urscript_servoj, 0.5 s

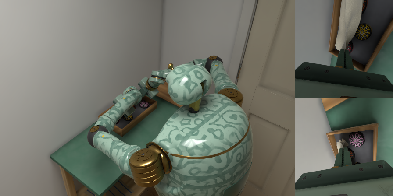R joints 99 48 -103 102 -141 66 -48, 610 -230 886, 53 7 -84, -84 -10 -54, 2. L joints 82 2 -82 81 74 -109 27, 587 -35 885, 52 6 -85, -84 -10 -53, 2. Torso joints 269. Base. Camera -347 676 1944, 55 -55 -63, -70 -72 1
servoj([1.7233, 0.8396, -1.8042, 1.7834, -2.4572, 1.1508, -0.8413]) # right
rq_move(249) # right
servoj([1.4287, 0.0386, -1.4259, 1.4050, 1.2925, -1.9076, 0.4766]) # left
rq_move(250) # left
set_torso([0.269])
set_base([0.000, 0.000, 0.0000])

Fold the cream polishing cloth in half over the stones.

servoj([1.6240, 0.9146, -1.8292, 1.9223, -2.6715, 1.1206, -0.6725]) # right
rq_move(224) # right
servoj([1.3488, 0.0548, -1.5043, 1.5255, 1.1990, -1.9359, 0.6214]) # left
rq_move(224) # left
